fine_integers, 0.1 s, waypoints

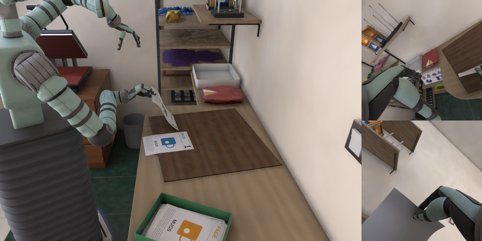R 500 -116 170, 83 -35 -44, 31 -38 87, 0, tips 12 33 106, 14 45 106, 6 37 62. L 466 40 365, 0 0 -100, -100 0 0, 81, tips 13 10 103, 18 -89 104, 3 -90 105. Base. Camera -56 -1208 722, 47 73 -49, 84 -54 0
49970,-11649,16961,19136,9688,8633,0,1193,3271,10573,1367,4467,10591,557,3684,6152,46611,4033,36511,22209,-22218,34,8060,1270,1032,10331,1783,-8904,10426,345,-8954,10525,0,0,0

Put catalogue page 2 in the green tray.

52782,-14665,19961,18685,10128,9153,0,1249,4003,10388,1436,3796,10403,556,3679,6004,46518,4051,36550,22218,-22208,-18,8060,1270,1032,10331,1783,-8904,10426,345,-8954,10525,-60,29,9
